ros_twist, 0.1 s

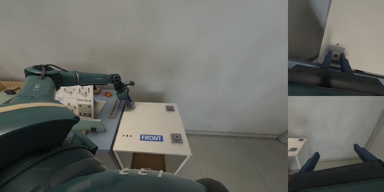R 245 -426 982, 96 24 -12, 26 -89 38, 110. L 478 415 766, 19 -31 -93, -86 -51 -1, 27. Base. Head 33 39. Camera 101 47 1248, 65 42 -63, 54 -84 0

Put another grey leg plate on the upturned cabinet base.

right_twist: {linear: {x: 0.000, y: 0.000, z: 0.000}, angular: {x: 0.00, y: 0.00, z: 0.00}}
right_gripper: {position: 0.110}
left_twist: {linear: {x: 0.013, y: -0.029, z: -0.005}, angular: {x: 0.00, y: 0.00, z: -0.05}}
left_gripper: {position: 0.000}
cmd_vel: {linear: {x: 0.000, y: 0.000}, angular: {z: 0.00}}
head: {pan: 0.00, tilt: 0.00}
